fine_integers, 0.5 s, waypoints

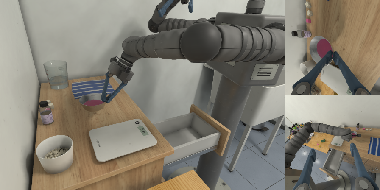R 347 -64 1301, 46 69 -56, 74 -65 -19, 124. L 657 63 945, 49 14 -86, -82 -24 -51, 2. Camera 609 743 1317, -15 -88 -46, -99 15 4
34730,-6367,130115,-22136,-8730,-10448,12400,65678,6330,94530,-21410,16057,-4461,178

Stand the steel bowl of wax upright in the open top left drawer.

34729,-6368,130111,-22140,-8730,-10450,12400,65587,6369,94681,-21401,16042,-4468,49
